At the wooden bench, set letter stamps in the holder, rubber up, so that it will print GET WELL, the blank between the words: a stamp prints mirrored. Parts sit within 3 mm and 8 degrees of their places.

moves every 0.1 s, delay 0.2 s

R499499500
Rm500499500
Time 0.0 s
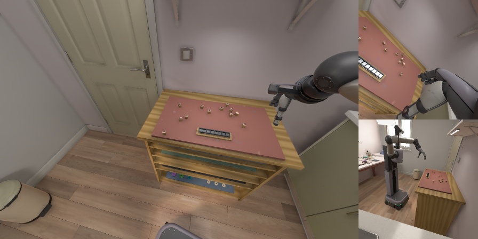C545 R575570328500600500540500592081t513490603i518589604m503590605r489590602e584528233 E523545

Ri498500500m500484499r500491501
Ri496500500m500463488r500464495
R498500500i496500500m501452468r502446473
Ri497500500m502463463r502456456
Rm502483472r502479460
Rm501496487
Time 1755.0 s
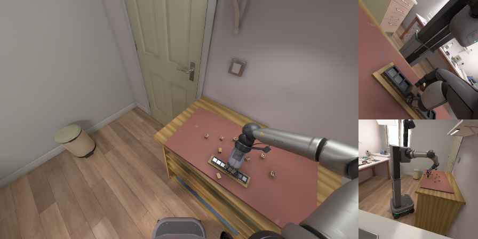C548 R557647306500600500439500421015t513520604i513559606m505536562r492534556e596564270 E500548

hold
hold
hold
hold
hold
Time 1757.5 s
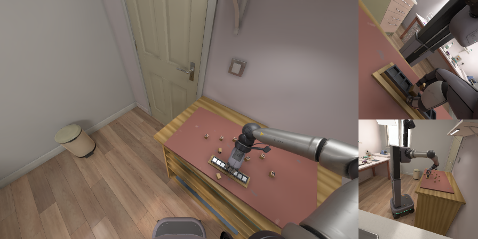C548 R557647306500600500439500421014t513521604i513559606m505536562r492534556e596564270 E500548

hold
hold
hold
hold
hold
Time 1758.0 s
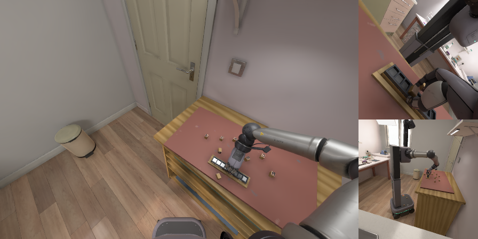C548 R557647306500600500439500421014t513521604i513558606m505536562r492534556e596564270 E500548

Rt500501500
hold
hold
hold
hold
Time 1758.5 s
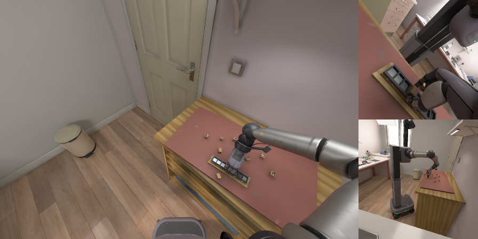C548 R557647306500600500439500421015t512520604i513558606m505536562r492534556e596564270 E500548

hold
hold
hold
hold
hold
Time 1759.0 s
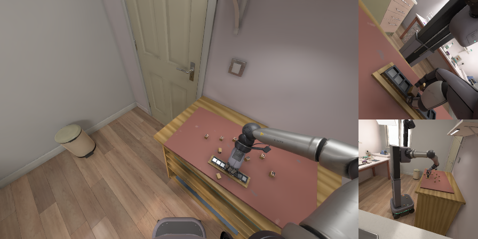C548 R557647306500600500439500421014t512520605i513558606m505536562r492534556e596564270 E500548

hold
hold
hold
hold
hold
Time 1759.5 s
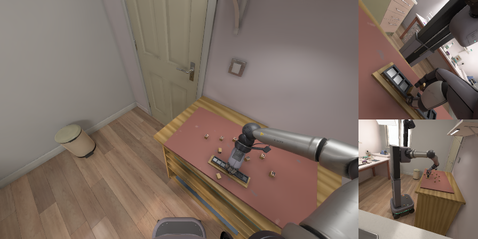C548 R557647306500600500439500421015t512520605i513558606m505536562r492534556e596564270 E500548

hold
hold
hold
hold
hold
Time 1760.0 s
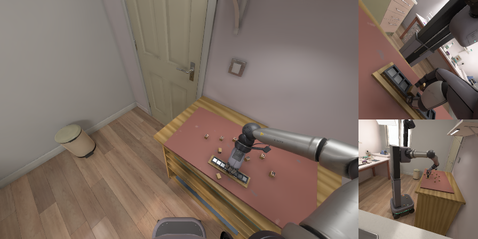C548 R557647306500600500439500421014t512521605i513558606m505536562r492534556e596564270 E500548

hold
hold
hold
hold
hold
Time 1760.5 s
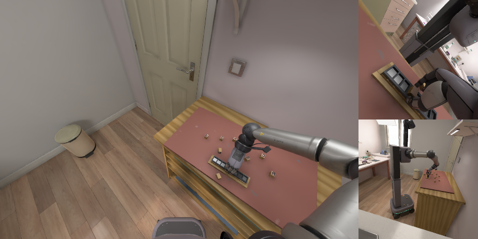C548 R557647306500600500439500421014t512520605i513558606m505536562r492534556e596564270 E500548

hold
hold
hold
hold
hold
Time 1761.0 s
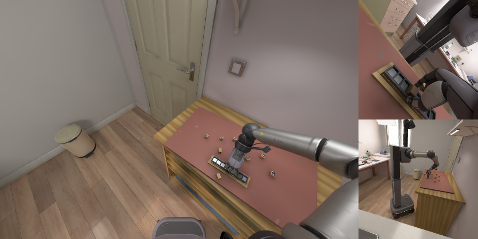C548 R557647306500600500439500421014t512521605i513558606m505536562r492534556e596564270 E500548

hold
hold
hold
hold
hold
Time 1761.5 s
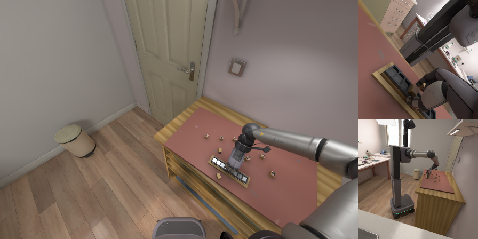C548 R557647306500600500439500421014t512520605i513558606m505536562r492534556e596564270 E500548

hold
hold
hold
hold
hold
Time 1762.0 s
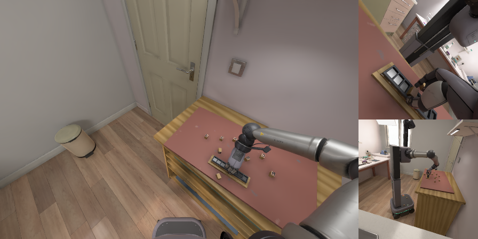C548 R557647306500600500439500421015t512520605i513558606m505536562r492534556e596564270 E500548

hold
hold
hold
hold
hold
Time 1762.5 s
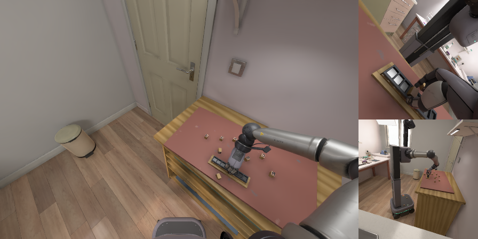C548 R557647306500600500439500421015t512520605i513558606m505536562r492534556e596564270 E500548

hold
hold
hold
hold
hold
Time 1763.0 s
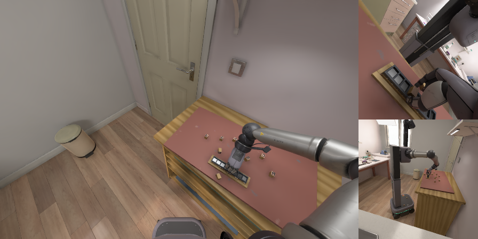C548 R557647306500600500439500421014t512521604i513558606m505536562r492534556e596564270 E500548

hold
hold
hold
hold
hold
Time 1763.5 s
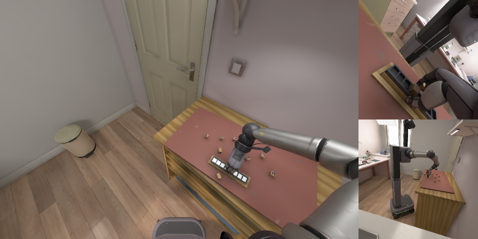C548 R557647306500600500439500421015t512520605i513559606m505536562r492534556e596564270 E500548

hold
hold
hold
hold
R499500498
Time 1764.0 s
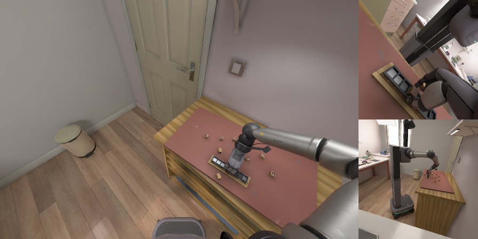C548 R557647306500600500439500421014t512520605i513558606m505536562r492534556e596564270 E500548

hold
R499499498
hold
hold
hold
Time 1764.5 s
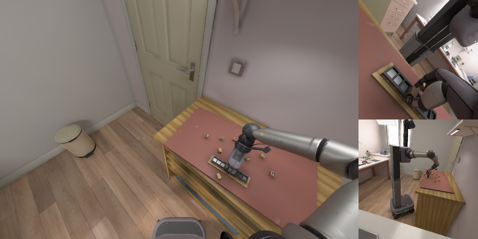C548 R557647305500600500439500421015t512520605i513558606m505536562r492534556e596565270 E500548

hold
hold
hold
hold
hold
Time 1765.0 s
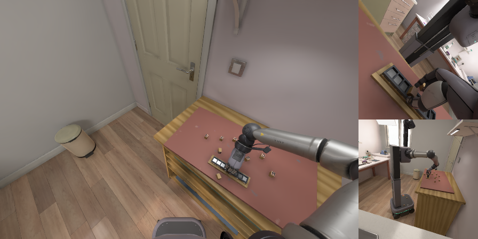C548 R557647305500600500439500421014t512520605i513558606m505536562r492534556e596565270 E500548

hold
hold
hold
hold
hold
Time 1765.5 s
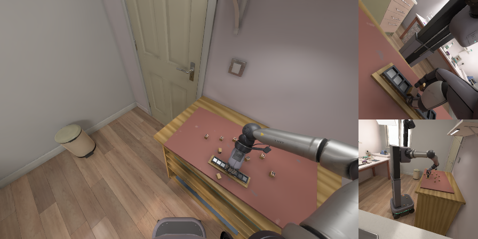C548 R557647305500600500439500421015t512520605i513558606m505536562r492534556e596565270 E500548

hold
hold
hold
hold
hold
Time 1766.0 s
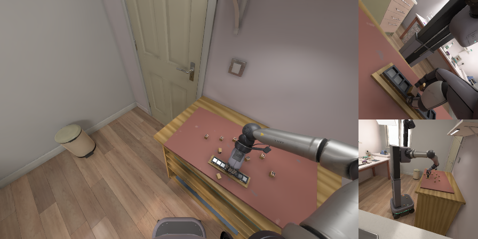C548 R557647305500600500439500421014t512520605i513558606m505536562r492534556e596565270 E500548

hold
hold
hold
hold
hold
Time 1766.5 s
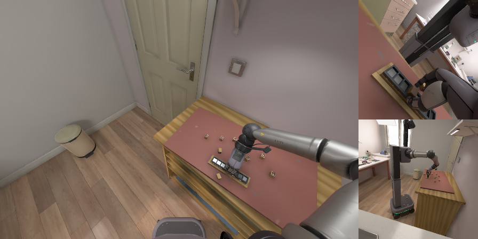C548 R557647305500600500439500421015t512520605i513558606m505536562r492534556e596565270 E500548

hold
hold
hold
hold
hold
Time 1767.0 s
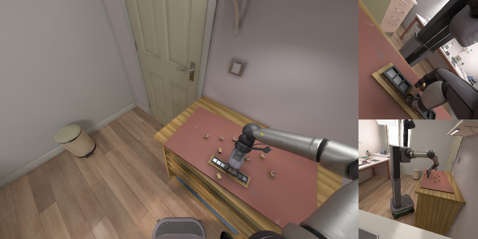C548 R557647305500600500439500421015t512520605i513558606m505536562r492534556e596565270 E500548

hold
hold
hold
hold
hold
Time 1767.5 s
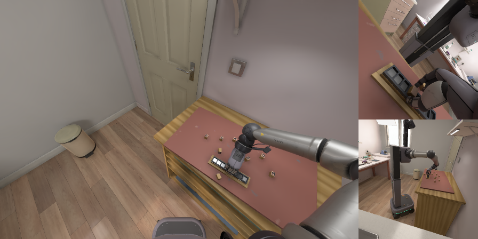C548 R557647305500600500439500421015t512520605i513558606m505536562r492534556e596565270 E500548

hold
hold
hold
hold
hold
